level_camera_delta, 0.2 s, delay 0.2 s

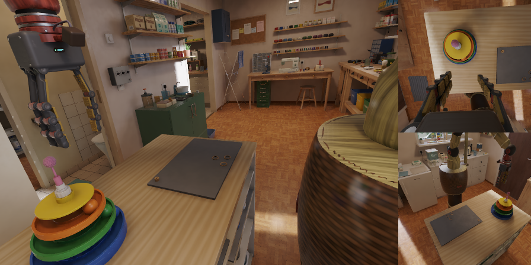R -264 120 374, -1 100 0, 42 0 91, 70. Base. Camera 458, -4 37 93, 100 10 0

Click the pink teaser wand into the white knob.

R505504499500500499500 B500500500
